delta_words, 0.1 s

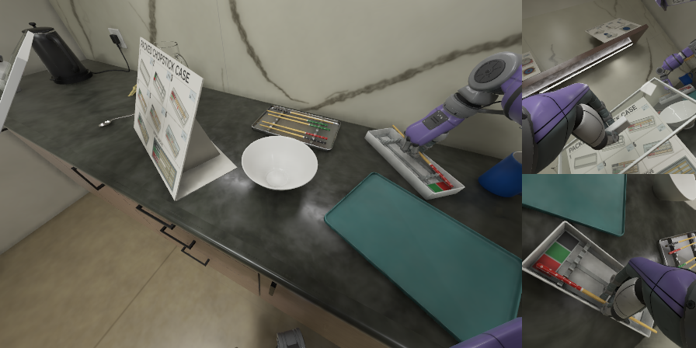R 475 350 400, 44 87 24, -88 47 -7, 3, tips 15 37 124, 24 54 126, 7 55 125, -10 43 56. L -379 75 273, 53 76 38, -62 65 -44, 7, tips 16 -33 124, 20 -56 125, 5 -55 125, -13 -53 120. Base. Head -14 49. Camera 557, 0 75 66, 100 0 0

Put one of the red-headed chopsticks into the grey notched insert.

R right 0 open 3t500498500i500501500m500501500r500500500 L right 0 close 7t499484495i500510496m500504498r501502499 B500500500 E500500
